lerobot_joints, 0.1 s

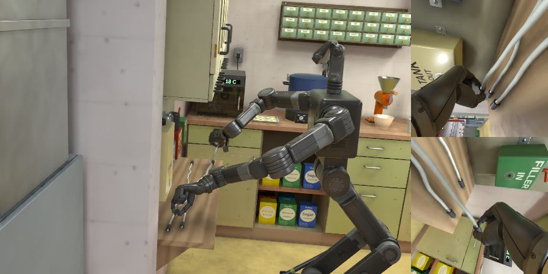R joints 83 51 -110 101 25 -95 59, 488 -422 111, -18 -76 -63, 97 -23 0, 5, tips 15 33 124, 16 61 125, 7 45 62, -10 42 56, -22 42 51. L joints 67 39 -97 80 -2 -72 65, 615 352 54, 25 69 -68, -95 6 -30, 3, tips 15 -34 124, 16 -61 125, 7 -45 62, -10 -43 56, -22 -42 51. Torso joints 297. Base. Camera 457 2012 794, 4 -97 -25, -100 -6 6
{"right_j1.pos": 83.4, "right_j2.pos": 50.9, "right_j3.pos": -110.0, "right_j4.pos": 100.7, "right_j5.pos": 25.1, "right_j6.pos": -95.2, "right_j7.pos": 58.8, "right_grip.pos": 5, "right_thumb_x.pos": 15.1, "right_thumb_y.pos": 33.2, "right_thumb_z.pos": 124.1, "right_index_x.pos": 15.5, "right_index_y.pos": 60.6, "right_index_z.pos": 125.2, "right_middle_x.pos": 6.6, "right_middle_y.pos": 45.0, "right_middle_z.pos": 62.4, "right_ring_x.pos": -10.3, "right_ring_y.pos": 42.2, "right_ring_z.pos": 56.0, "right_little_x.pos": -21.8, "right_little_y.pos": 41.7, "right_little_z.pos": 51.0, "left_j1.pos": 66.6, "left_j2.pos": 39.4, "left_j3.pos": -96.6, "left_j4.pos": 80.3, "left_j5.pos": -1.5, "left_j6.pos": -72.1, "left_j7.pos": 64.9, "left_grip.pos": 4, "left_thumb_x.pos": 14.6, "left_thumb_y.pos": -34.5, "left_thumb_z.pos": 124.1, "left_index_x.pos": 15.5, "left_index_y.pos": -60.7, "left_index_z.pos": 124.9, "left_middle_x.pos": 6.7, "left_middle_y.pos": -45.0, "left_middle_z.pos": 62.3, "left_ring_x.pos": -9.9, "left_ring_y.pos": -42.8, "left_ring_z.pos": 55.7, "left_little_x.pos": -21.9, "left_little_y.pos": -41.9, "left_little_z.pos": 50.9, "t1.pos": 297.4, "forward.pos": 0.0, "left.pos": 0.0, "turn_left.pos": 0.0}

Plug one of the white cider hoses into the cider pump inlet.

{"right_j1.pos": 83.0, "right_j2.pos": 51.2, "right_j3.pos": -109.9, "right_j4.pos": 101.9, "right_j5.pos": 25.2, "right_j6.pos": -96.6, "right_j7.pos": 59.8, "right_grip.pos": 0, "right_thumb_x.pos": 16.0, "right_thumb_y.pos": 47.0, "right_thumb_z.pos": 120.0, "right_index_x.pos": 17.7, "right_index_y.pos": 47.3, "right_index_z.pos": 121.0, "right_middle_x.pos": 6.5, "right_middle_y.pos": 45.1, "right_middle_z.pos": 62.4, "right_ring_x.pos": -10.7, "right_ring_y.pos": 43.4, "right_ring_z.pos": 55.5, "right_little_x.pos": -21.4, "right_little_y.pos": 41.7, "right_little_z.pos": 50.9, "left_j1.pos": 66.0, "left_j2.pos": 39.6, "left_j3.pos": -97.1, "left_j4.pos": 79.5, "left_j5.pos": -4.7, "left_j6.pos": -70.2, "left_j7.pos": 67.3, "left_grip.pos": 0, "left_thumb_x.pos": 19.1, "left_thumb_y.pos": -65.4, "left_thumb_z.pos": 110.0, "left_index_x.pos": 21.4, "left_index_y.pos": -31.9, "left_index_z.pos": 111.0, "left_middle_x.pos": 6.6, "left_middle_y.pos": -45.0, "left_middle_z.pos": 62.2, "left_ring_x.pos": -10.0, "left_ring_y.pos": -43.0, "left_ring_z.pos": 55.7, "left_little_x.pos": -21.5, "left_little_y.pos": -41.9, "left_little_z.pos": 50.7, "t1.pos": 297.3, "forward.pos": 0.0, "left.pos": 0.0, "turn_left.pos": 0.0}
